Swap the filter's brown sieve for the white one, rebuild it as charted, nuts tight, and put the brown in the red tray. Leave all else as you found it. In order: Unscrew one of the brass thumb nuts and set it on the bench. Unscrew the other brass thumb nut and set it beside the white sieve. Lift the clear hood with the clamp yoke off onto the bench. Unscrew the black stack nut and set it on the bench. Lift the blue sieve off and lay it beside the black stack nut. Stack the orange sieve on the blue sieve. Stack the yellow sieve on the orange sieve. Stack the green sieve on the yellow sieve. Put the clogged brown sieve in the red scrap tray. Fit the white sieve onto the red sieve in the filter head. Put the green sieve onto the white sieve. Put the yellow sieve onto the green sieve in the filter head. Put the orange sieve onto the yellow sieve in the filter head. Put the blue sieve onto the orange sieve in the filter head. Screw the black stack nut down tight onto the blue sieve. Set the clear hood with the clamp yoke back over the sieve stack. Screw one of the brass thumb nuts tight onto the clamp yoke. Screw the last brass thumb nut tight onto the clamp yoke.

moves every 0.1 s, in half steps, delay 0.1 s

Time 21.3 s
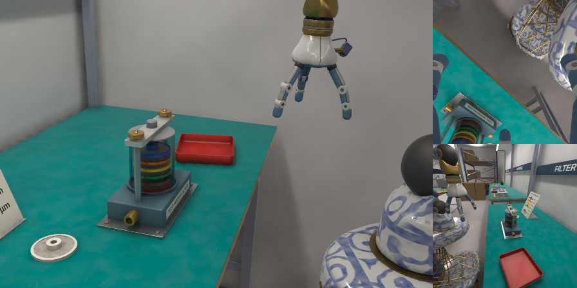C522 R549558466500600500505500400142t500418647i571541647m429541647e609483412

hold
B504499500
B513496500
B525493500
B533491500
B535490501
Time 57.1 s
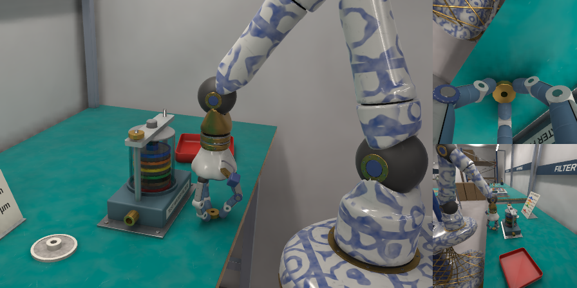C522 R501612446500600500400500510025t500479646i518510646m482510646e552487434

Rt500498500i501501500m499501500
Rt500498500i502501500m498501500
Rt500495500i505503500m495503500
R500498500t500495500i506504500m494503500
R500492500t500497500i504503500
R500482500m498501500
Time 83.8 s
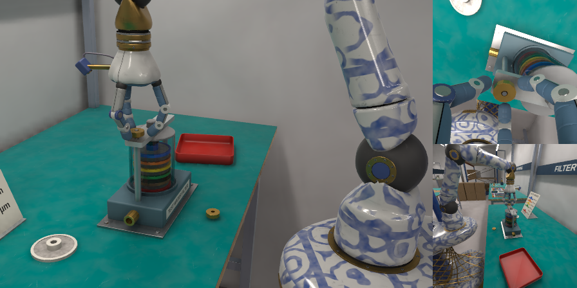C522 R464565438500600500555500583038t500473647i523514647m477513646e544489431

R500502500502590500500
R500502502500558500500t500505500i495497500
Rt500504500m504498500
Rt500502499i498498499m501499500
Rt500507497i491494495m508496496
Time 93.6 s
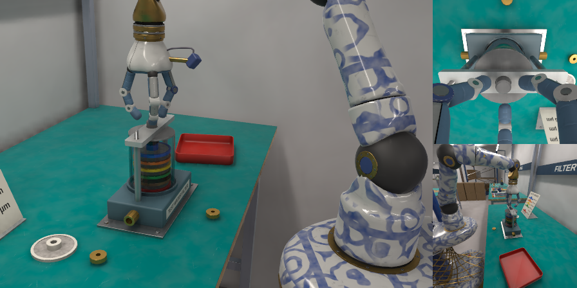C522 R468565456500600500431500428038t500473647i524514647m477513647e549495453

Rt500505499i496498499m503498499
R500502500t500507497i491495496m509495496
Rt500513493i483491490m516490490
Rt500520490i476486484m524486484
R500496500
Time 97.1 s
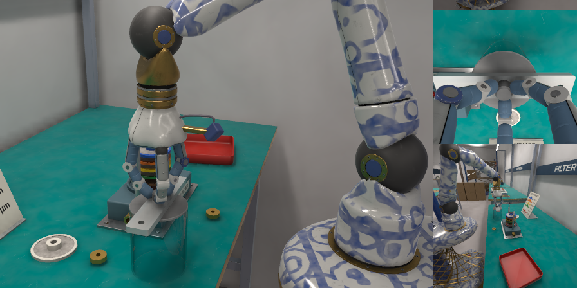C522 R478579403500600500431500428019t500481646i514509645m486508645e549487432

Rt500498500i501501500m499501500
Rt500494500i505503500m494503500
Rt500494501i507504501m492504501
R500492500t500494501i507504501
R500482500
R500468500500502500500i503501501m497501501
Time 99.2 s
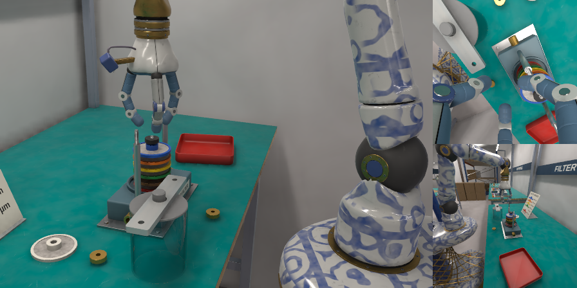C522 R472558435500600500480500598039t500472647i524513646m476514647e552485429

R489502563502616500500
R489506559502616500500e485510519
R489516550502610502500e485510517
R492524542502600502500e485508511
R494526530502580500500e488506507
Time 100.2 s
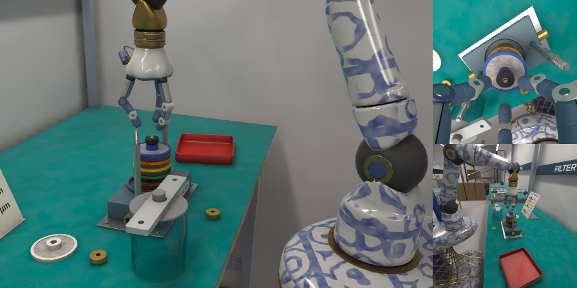C522 R468566456500600500597500526039t500472647i524513646m476514647e545489435

R500500500500500500500
hold
hold
R502508498
R504520498
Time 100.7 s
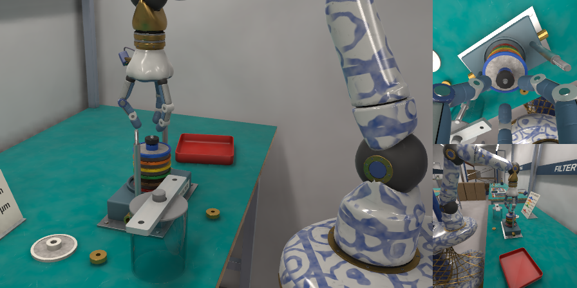C522 R468567456500600500597500526039t500472647i524513646m476514647e545489435

R502534500
R500540500t500502500i499499500m502499500
R500532500t500505500i496498500m504497500
R500520500t500505500m504497500
R500508500t500505500i496498500m504497500
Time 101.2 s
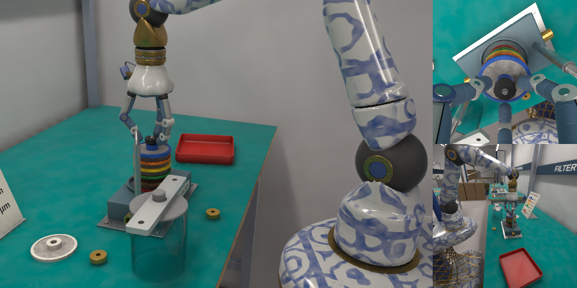C522 R468575456500600500597500526034t500476647i522512647m478513647e544490436

Rt500505500i496498500m505497500
Rt500503498i496498498m505498498
Rt500508496i489494495m510494495
R500500500500498500500t500511494i486492492m513493492
R500500500500476500500i487492493m512493493
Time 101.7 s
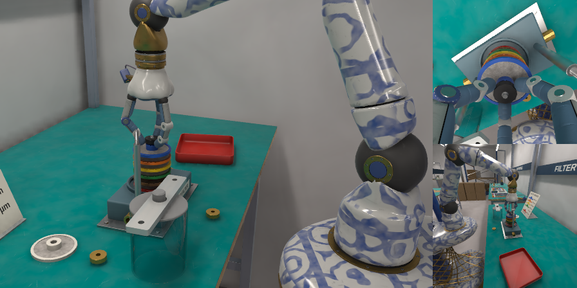C522 R468576456500600500597500526026t500479646i519511646m482510646e544490436

R500498500500444500500t500510496m512494494
R500498500500412500500i488491494
R500498500498392500500e507504520
R500498500498380500500t500511495i487489492m514494493
R500498500498378500500t500513494i485488491m516493491
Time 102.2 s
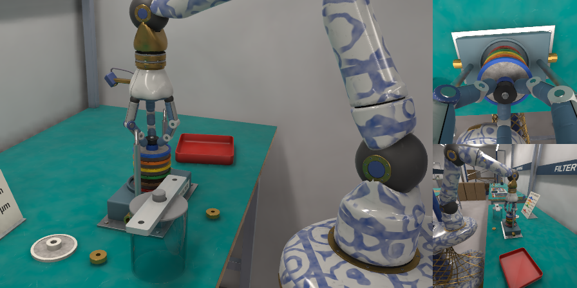C522 R468576456500600500566500575025t500480646i518512646m482509646e544491439

R500498500500378500500t500514493i483487490m519492490e507506522
R500498500498378500500
R500498500498378500500t500514494
R500498498498376500500i483487490e507510526
R500498498500378500500
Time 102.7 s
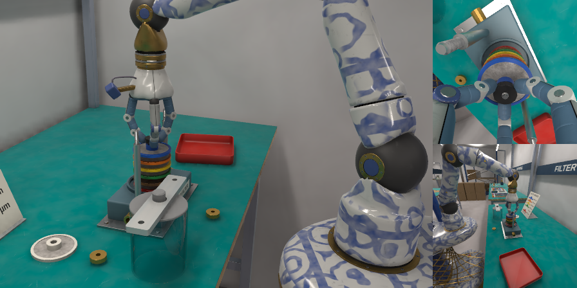C522 R468576456500600500461500592024t500480645i517511646m483509645e546492444

R500498498498378500500
R500498498498376500500e506514534
R500498498498378500500
R500498498500378500500e504520538
R500498498500376500500
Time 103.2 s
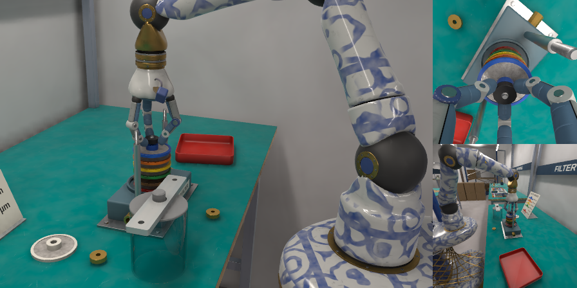C522 R468576456500600500400500494024t500480646i517511645m482510646e548497455

R500498498498378500500
R500498498498378500500t500514493i484487490e502526540
R500498498500378500500
R500498498500378500500e500532542
R500498498500378500500
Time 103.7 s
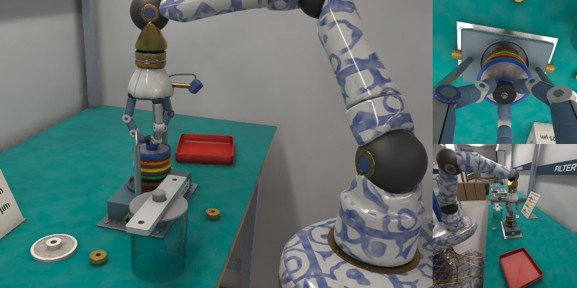C522 R468576456500600500452500412024t500480646i517510645m483509646e549502463

R500498500500378500500
R500498500500378500500e494540538
R500498500500378498500t500513494i486489492m516494492
R500498500500392498500t500505498i494495497m507497497
R500498500500414500500t500499500i500500499m500499500
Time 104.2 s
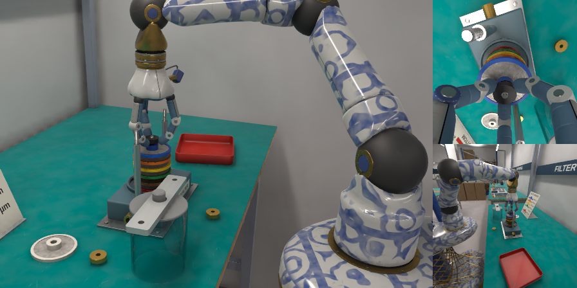C522 R468576456500600500558500419024t500480646i518510646m483509646e548512473

R500498500500470500500t500499500i501500500m499500500
R500498500500536500500t500498500i501500500m499501500e500492494
R500498500500584500500t500498500i501500500m499501500
R500498500500610500500t500497500i502501500m498501500
R500498498500620500500e506464466
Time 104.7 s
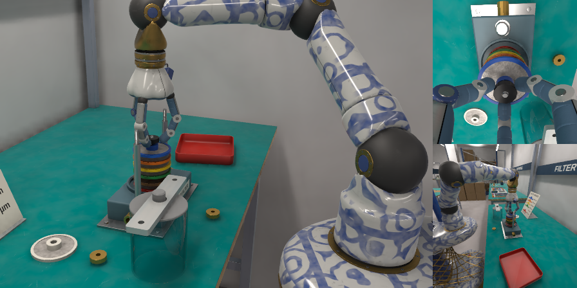C522 R468575456500600500562500422029t500477646i520511646m481510646e548512473

R500498500500622500500i501501500m498501500
R500498502500622500500t500499500i501501500m498502500
R500498500502622500500t500499500i501501500m498502500e502468462
R500500500502622500500t500499500i502501500
R500500500500622500500t500499500
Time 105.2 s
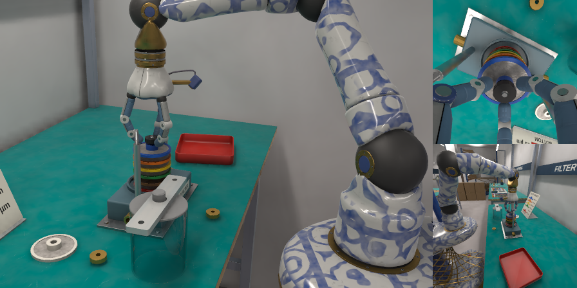C522 R468575456500600500458500409035t500474646i522512646m478512646e549503463

R500498500500622500500m499501500
R502498500500622500500e498478466
R500500500502622500500
R500500500502622500500
R500498500500622500500e498484468
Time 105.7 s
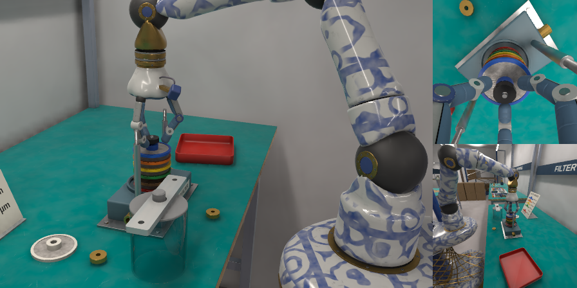C522 R468575456500600500400500510037t500473646i523513646m477514646e547495451

R502498502500622500500
R500500502502624500500
R500500498502620500500e495490476
R500500500502622500500
R502500502500622500500
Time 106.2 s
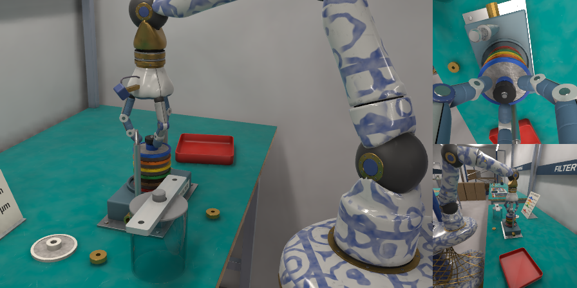C522 R468575456500600500466500594038t500473646i523513646m477514646e546492444

R500498498502622502500
R500500500502622500500e497496482
R500500500500622500500
R500502502500620500500t500501500i499500500
R500500498502606500500t500504500i496498500m503498500
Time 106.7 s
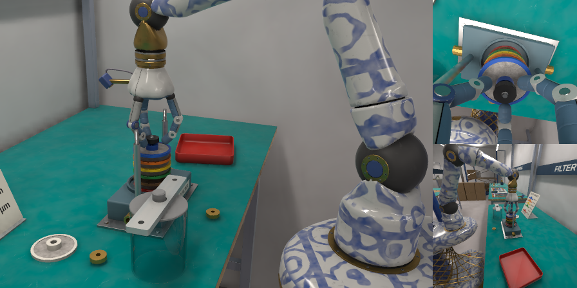C522 R468575456500600500569500572038t500473646i523513646m477514646e544491438

R500500500502588500500
R500500500500556500500t500504500m503498500
R500500500500522500500t500504500i496498500m504498500
hold
Rt500499500m504498500
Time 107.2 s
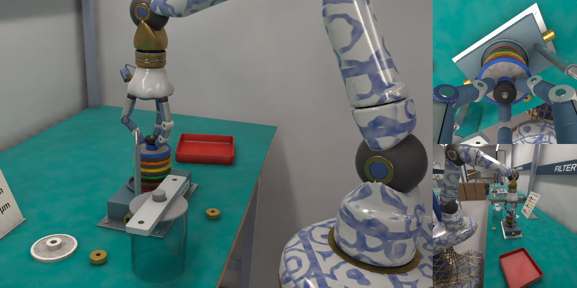C522 R468575456500600500597500525029t500478646i519511646m480512646e544490436

R500500500500496500500t500504499i495497498m505497498
R500500500500474500500t500509496i489493494m511494494
R500500500500444500500t500512495i487492493m513493493e505502514
R500500500500412500500
R502498500500390500500i487491493m513493493
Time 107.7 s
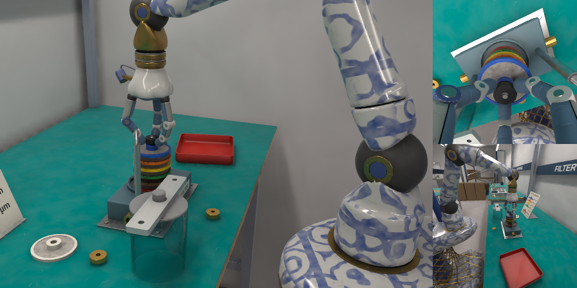C522 R468576456500600500590500544025t500480646i518510646m482510646e544490437

R502498500498380500500t500512494i485490491m515492492
R500498500498378500500t500514493i483489490m516491491e507506524
R500498500500378500500i482489489m517490490
R500498500500376500500i482489490
R500498500498378500500e505508526
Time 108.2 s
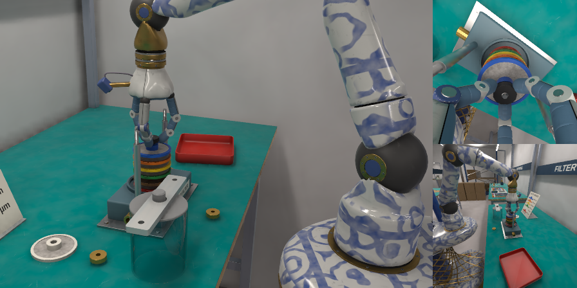C522 R468576456500600500494500600024t500480646i517510645m483510645e546492443

R500498500498378500500
R500498500500378500500
R500498500500376500500e506514532
R500498500498378500500
R500498500498378500500
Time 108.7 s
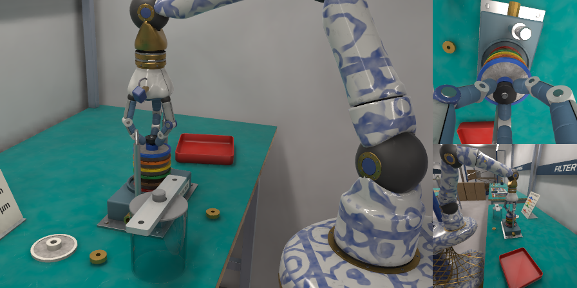C522 R468576456500600500412500548024t500480646i517510645m483510645e547494449

R500498500500378500500e504518536
R500498500500378500500
R500498500500378500500
R500498498500378500500e502526540
R500498498500378500500
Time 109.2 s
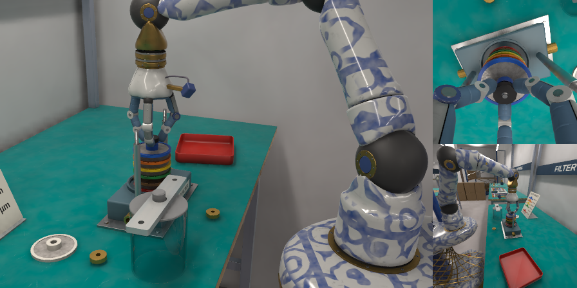C522 R468575456500600500419500441024t500480646i517510646m483510645e549499458

R500498500498378500500
R500498500500378500500e498536540
R500498500500378500500
R500498500500378500500
R500498498500380500500t500512495i485490492m515492493e492538534
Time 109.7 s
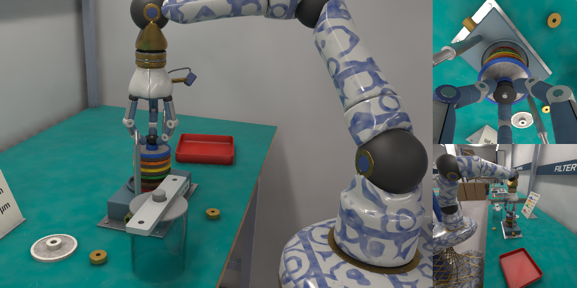C522 R468575456500600500517500402024t500480646i517510646m483510645e549507469

R500498498500392500500t500505498i494496497m506497497
R500498500500414500500t500499500i500501500m499500500
R500498500500472500500i501501500m499500500
R500498500500534500500t500498500m499501500
R500498498500582500500t500498500i502500500m499501500e503476480
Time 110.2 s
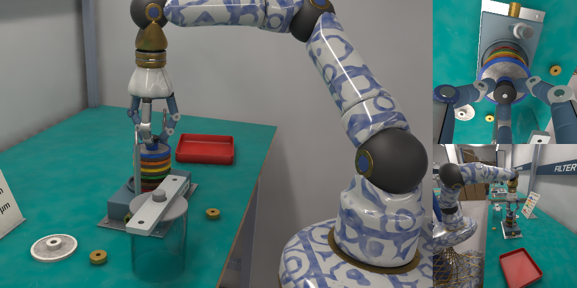C522 R468575456500600500582500442027t500478646i519511646m481510646e548514475

R500498500500608500500t500497500i502501500m498501500
R500498500500620500500
R500498500500624500500i502501500e502462464
R500498500500622500500t500499500i502501500m498501500
R500498500500622500500t500498500i502501500
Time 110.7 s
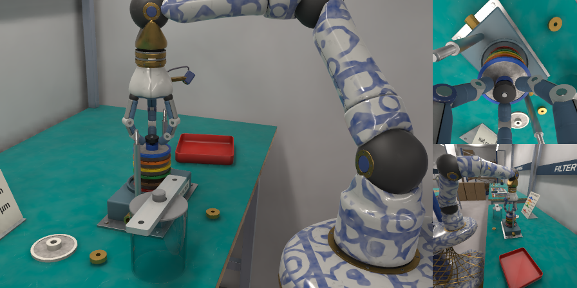C522 R468575456500600500502500400033t500475646i521512646m479512646e549506467

R500498500500622500500m498501500e500472462
R500500500500622500500i501501500
R502500502500622500500m499501501
R502498500502622500500e496478464
R500498500502624500500
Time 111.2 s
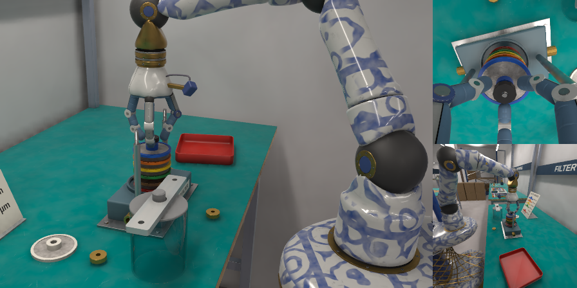C522 R468575456500600500406500466037t500473646i523513646m477513646e548497455

R500500500500622500500
R500500498500622500500
R500500500500622500500e496488472
R500498500500622500500
R500498502502622500500
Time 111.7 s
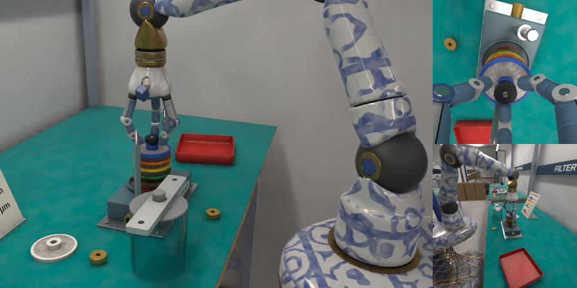C522 R468575456500600500421500562038t500473646i523513646m477513647e547493447

R500498500502620500500e495492476
R500500500502622500500
R502500500500622500500
R500500500500620500500
R500500500502622500500e497496484
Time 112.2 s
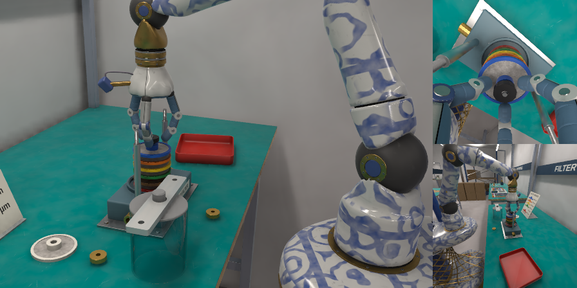C522 R468575456500600500521500598038t500473646i523513646m477513647e545491441

R500502500502622500500i499500501m502499500
R500502500502608500500t500504501i496498501m505497500
R500500500500588500500i496498500
R500500500500554500500t500504501i495497500m505497500
Rt500503500i498499500m501499500
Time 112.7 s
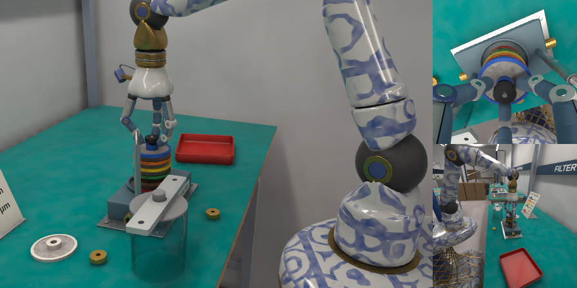C522 R468575456500600500594500535031t500476647i521512647m480511647e544490436

Rt500505498i494496497m506497497
R500500500500500500500t500510496i488493494m512493494
Rt500512495i485491492m515491492
R500498500500498500500t500511495
R500498500500474500500
R500498500500444500500
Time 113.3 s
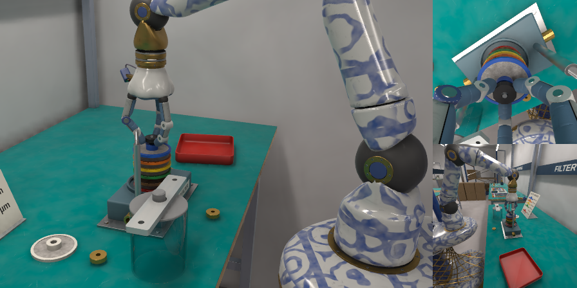C522 R468575456500600500597500526024t500480646i517510646m483510646e544490436

R500498500500412500500e507502516
R500498500500390500500t500511495i485491492m516492492
R500498500498382500500t500513494i483489491m518491491
R500498500498378500500t500515493i482489490m520490489
R500498500498378500500i482488489e509506524
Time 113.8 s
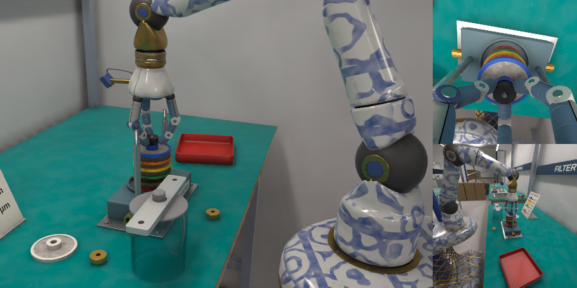C522 R468575456500600500538500593023t500480646i517510646m483509646e545491440

R500498500500378500500
R500498500500378500500
R500498498498378500500e507508526
R500498498498376500500
R500498500498376500500
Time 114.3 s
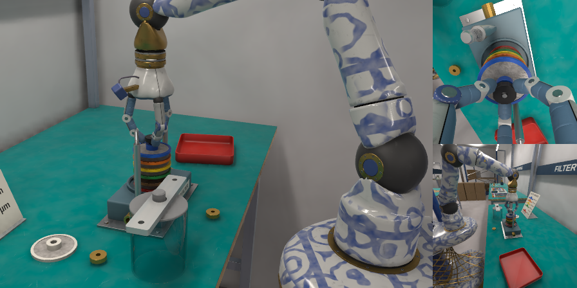C522 R468575456500600500442500581023t500480646i517510646m483510646e546493446

R500498498500378500500e506514534
R500498500498378500500
R502498500498376500500
R500498500500378500500e504520536
R500498498500378500500
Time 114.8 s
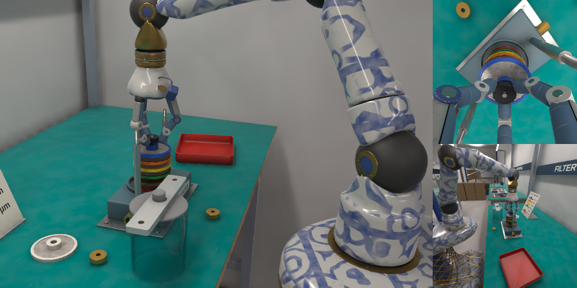C522 R468575456500600500402500483023t500480646i517510646m483510646e548496454

R500498500500378500500
R500498500500378500500e502530540
R500498500500380498500
R500498500498378498500
R500498500498378500500e498536540
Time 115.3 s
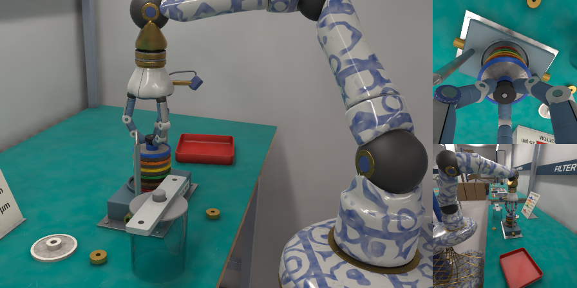C522 R468575456500600500484500401023t500480646i517510646m483510646e548505466

R500498500500378500500
R500498500500380500500t500513494i484490491m517491491e496538536
R500498500500392500500t500505498i493496497m507496497
R500498500500414500500t500499500i501500500m499500500
R500498500500470500500i501500500m499500500
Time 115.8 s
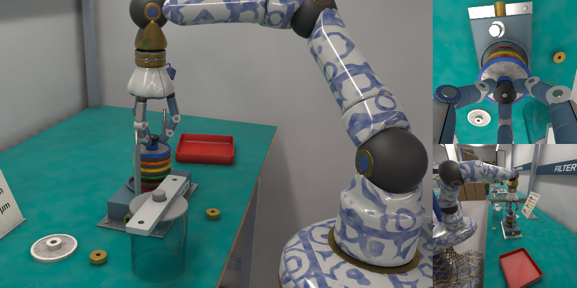C522 R468575456500600500572500431024t500480646i517510646m483510646e548513474

R498498500500536500500t500498500i502500500m499501500
R500498500500584500500t500498500m499501500e503476480
R500498500500610500500t500496500i503502500m497502500
R500498500500620500500i503502499m497501499
R500498498500622500500m497501500e504464464
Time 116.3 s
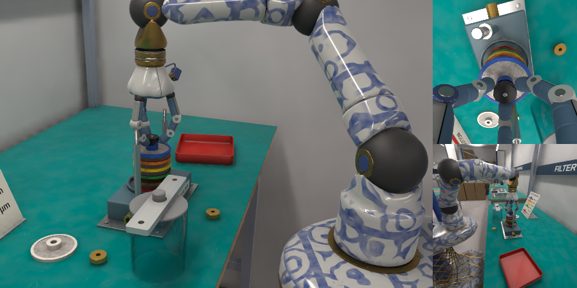C522 R468575456500600500544500410030t500476646i520511646m480511647e548510471

R500498500502622500500t500499500i502501500m498501500
R502498502500622500500t500499500
R500498500500624500500m499501500e500472462
R500500500500622500500
R500500500502622500500
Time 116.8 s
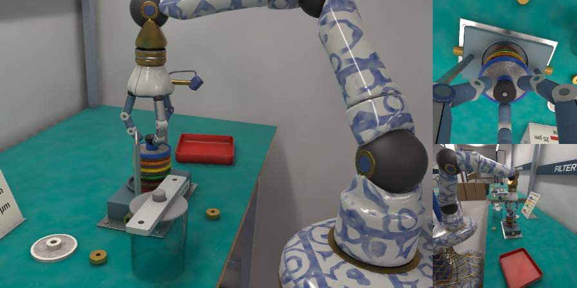C522 R468574456500600500439500421037t500474646i523513646m477513646e549501461

R500498500502622500500e498478464
R500498500500622500500
R500500500500620500500
R500500500500622500500
R500498500502622500500e496488472
